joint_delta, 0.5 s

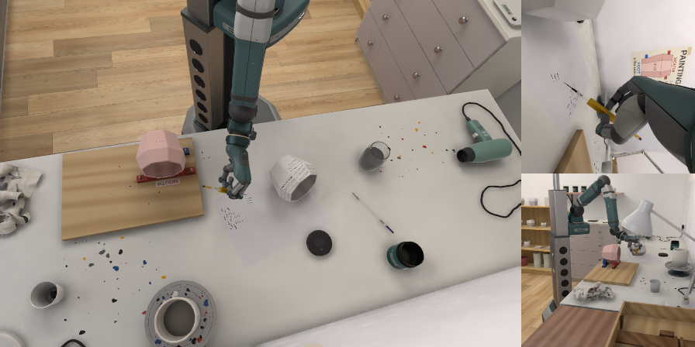R joints 59 46 124 -56 -45, 342 -496 86, -8 -70 -71, 88 -38 28, 3, tips 18 31 106, 19 55 108, 6 42 69. Torso joints 609. Base. Camera 514 -713 891, -15 37 -91, 78 61 12

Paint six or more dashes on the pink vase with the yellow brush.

R587364547612538498t500501499i500498499m500500500 B500500500
